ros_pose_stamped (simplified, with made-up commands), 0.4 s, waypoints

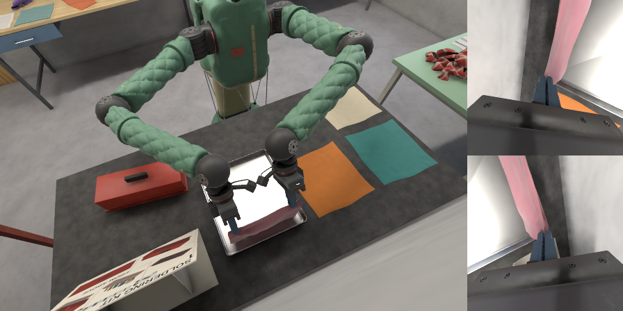R 975 -402 138, 53 0 -85, 85 0 53, 2. L 973 -206 136, 52 0 -85, -85 0 -52, 2. Base. Camera 1146 -420 805, -52 14 -84, 38 92 -8
right_pose: {position: {x: 0.9746, y: -0.4019, z: 0.1377}, orientation: {x: 0.681, y: 0.679, z: 0.194, w: 0.193}}
right_gripper: {position: 0.0022}
left_pose: {position: {x: 0.9731, y: -0.2058, z: 0.1363}, orientation: {x: -0.680, y: 0.681, z: -0.192, w: 0.194}}
left_gripper: {position: 0.0021}
base: {forward: 0.0000, left: 0.0000, turn_left: 0.000}

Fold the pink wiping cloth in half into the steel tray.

right_pose: {position: {x: 0.9745, y: -0.4021, z: 0.1357}, orientation: {x: 0.682, y: 0.679, z: 0.194, w: 0.193}}
right_gripper: {position: 0.0018}
left_pose: {position: {x: 0.9733, y: -0.2049, z: 0.1337}, orientation: {x: -0.680, y: 0.680, z: -0.192, w: 0.194}}
left_gripper: {position: 0.0025}
